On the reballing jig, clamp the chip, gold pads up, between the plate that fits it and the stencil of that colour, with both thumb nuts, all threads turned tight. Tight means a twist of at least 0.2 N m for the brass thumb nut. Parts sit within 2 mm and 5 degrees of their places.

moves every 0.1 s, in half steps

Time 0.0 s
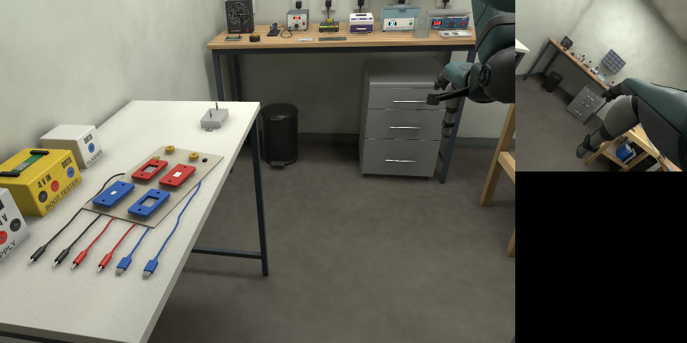C532 R589580421504588547517453587096t515488623i521606624m504606625e595484434

hold
R500504500
R500518500e500518500
R500534500e500534500
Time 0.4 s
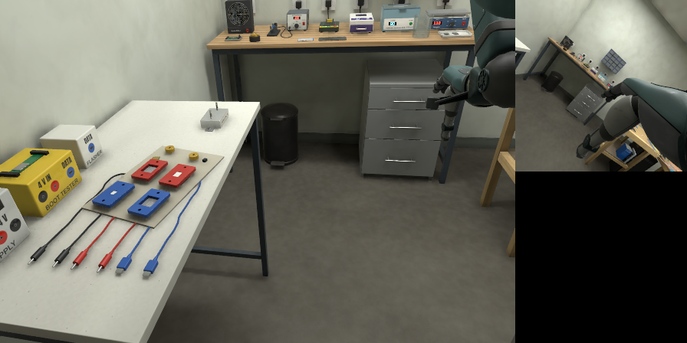C532 R589583421504588547517453587096t515488623i521606624m504606625e595485433

R500546500e500546500
R500554500e500552498
R500546500e500546498
R500538500e500538500
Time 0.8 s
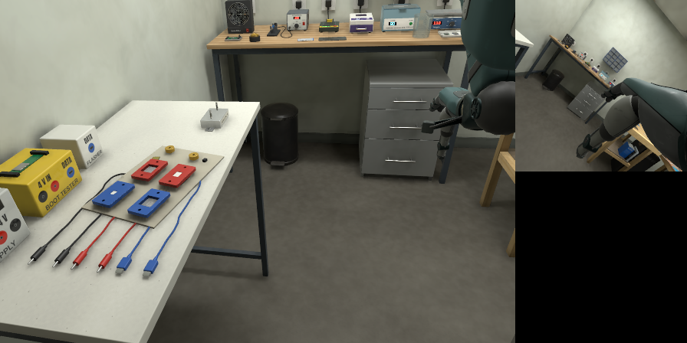C532 R589592422504588547517453587096t515488623i521606624m504606625e595495433

R500536500e500538500
R500542500e500542500
R500540500e500540500
R500532500e500532502
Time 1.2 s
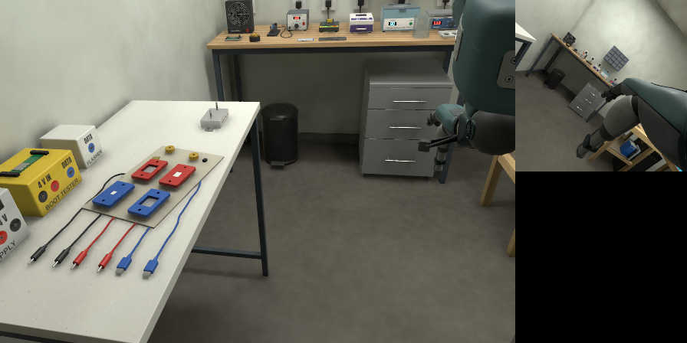C532 R589601421504588547517453587096t515488623i521606624m504606625e595504433

R500516500e500518502
hold
hold
hold
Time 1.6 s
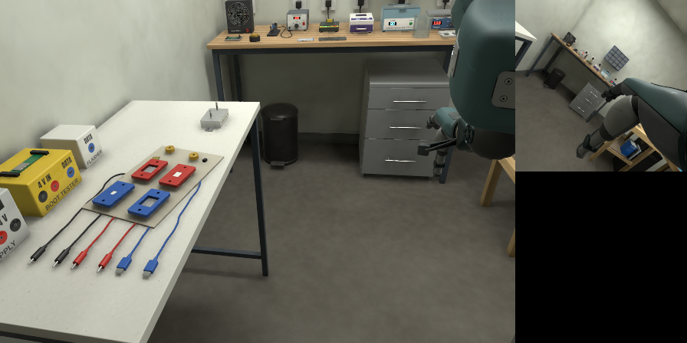C532 R589602422504588547517453587096t515488623i521606624m504606625e595506434

hold
hold
B500500502
B502500507
B503500513
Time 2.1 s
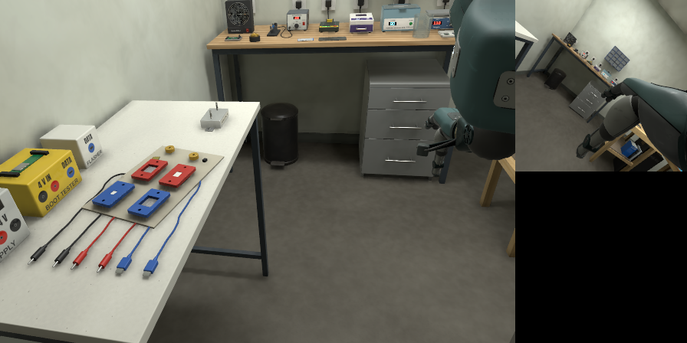C532 R587602422504588547516453587096t515488623i521606624m504606625e594506434

B504500520
B505500526
B507500531
R498500500 B509500536
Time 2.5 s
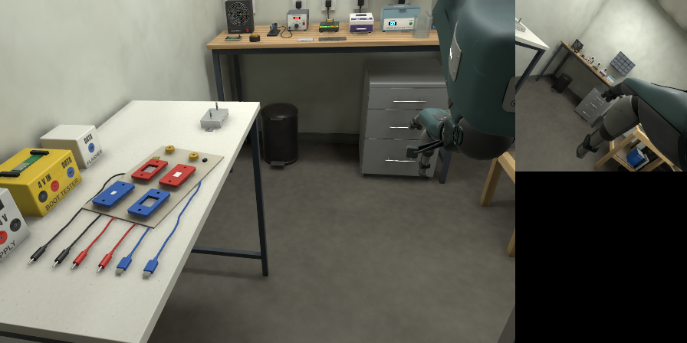C532 R579602422500588547509453588096t515488623i521606624m504606625e585506434

B510500542
B511500548
B511501552
B513501557
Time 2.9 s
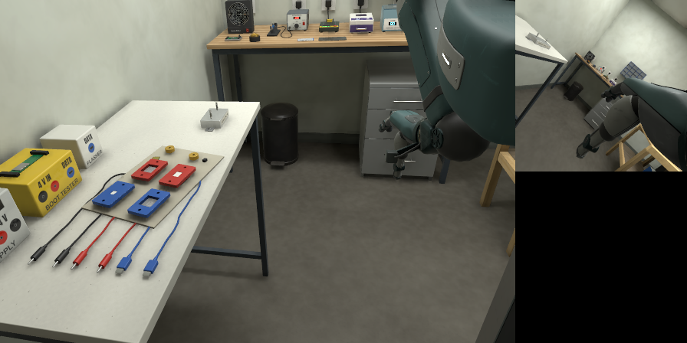C532 R563602421493588546496453588096t515488623i521606624m504606625e569506434

B514501561
B515501565
B515501569
B516501573
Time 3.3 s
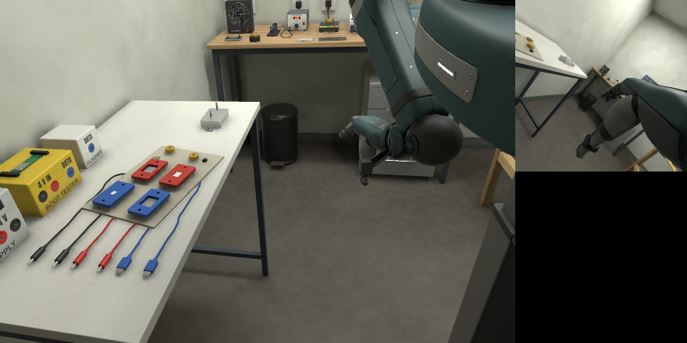C532 R543602416484588544479453586096t515488623i521606624m504606625e546506430

B517501576
B518501579
B519501582
B519502584
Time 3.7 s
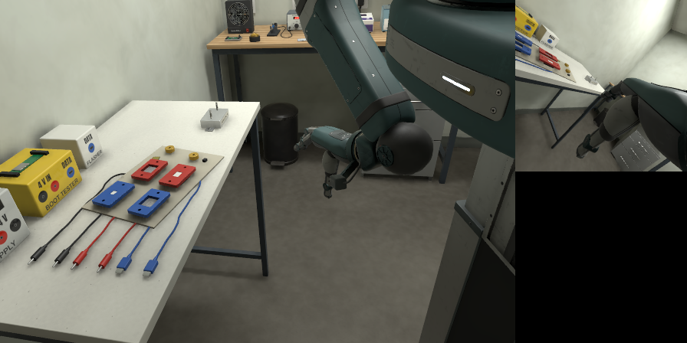C532 R520602405474588539459453578096t515488623i521606624m504606625e521506420

B519502586
B519502586
B520502587
B520502587
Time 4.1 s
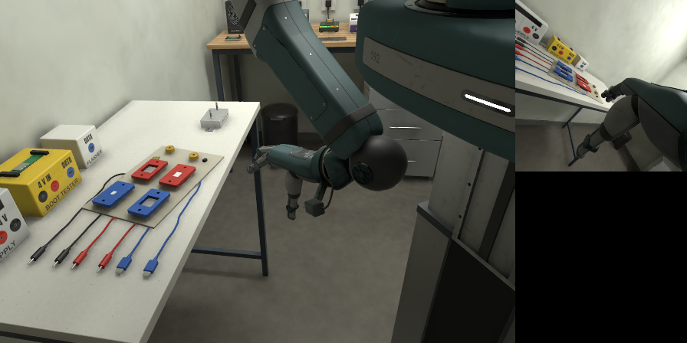C532 R499602387465588531440453565096t515488623i521606624m504606625e496506402

R498500498 B520502588
B520502587
R500500500500500500500 B520502586
R500500500 B519502585
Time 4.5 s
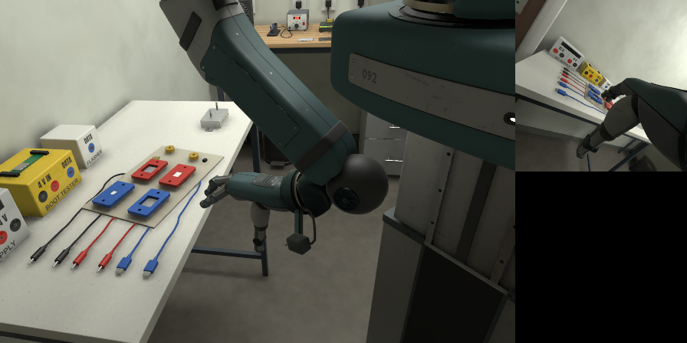C532 R483602364458588521425454548096t515488623i521606624m504606625e476506378

B519502584
B518502582
B518502579
B517502576
